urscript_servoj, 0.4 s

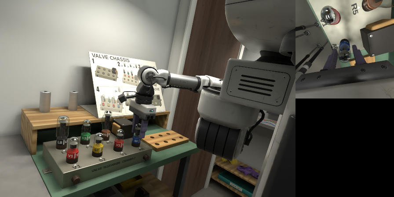R joints 85 101 -77 137 -74 91 -20, 548 -81 105, 0 0 -100, 96 -29 1, 43. Torso joints 617. Base. Camera 142 474 385, 56 -80 -20, -79 -59 16
servoj([1.4845, 1.7546, -1.3416, 2.3889, -1.2841, 1.5906, -0.3468])
rq_move(156)
set_torso([0.617])
set_base([0.000, 0.000, 0.0000])

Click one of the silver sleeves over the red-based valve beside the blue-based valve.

servoj([1.4803, 1.7755, -1.2928, 2.3688, -1.2343, 1.6138, -0.3513])
set_base([0.000, 0.000, 0.0002])
